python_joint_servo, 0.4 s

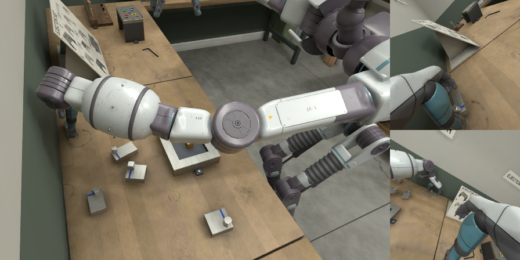R joints 127 62 -61 125 -102 98 -122, 625 -244 1197, 0 0 -100, 100 0 0, 119, tips 21 -14 152, 30 130 154, 6 130 155. L joints 110 7 -60 37 84 -66 -54, 1019 -22 923, 15 4 -99, -31 95 -1, 79, tips 22 -9 154, 34 -107 155, 9 -108 155. Torso joints 377. Base. Camera 767 656 1559, -18 -67 -72, -98 19 7
right.servo_j([2.209, 1.079, -1.070, 2.175, -1.780, 1.713, -2.126])
right.gripper.move(0.119)
right.move_thumb(0.021, -0.014, 0.152)
right.move_index(0.030, 0.130, 0.154)
right.move_middle(0.006, 0.130, 0.155)
left.servo_j([1.925, 0.126, -1.042, 0.642, 1.461, -1.160, -0.942])
left.gripper.move(0.079)
left.move_thumb(0.022, -0.009, 0.154)
left.move_index(0.034, -0.107, 0.155)
left.move_middle(0.009, -0.108, 0.155)
torso.move(0.377)
base.move(0.000, 0.000, 0.000)

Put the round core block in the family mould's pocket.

left.servo_j([1.908, 0.124, -1.040, 0.639, 1.454, -1.145, -0.951])
left.move_thumb(0.022, -0.008, 0.154)
left.move_index(0.034, -0.108, 0.155)
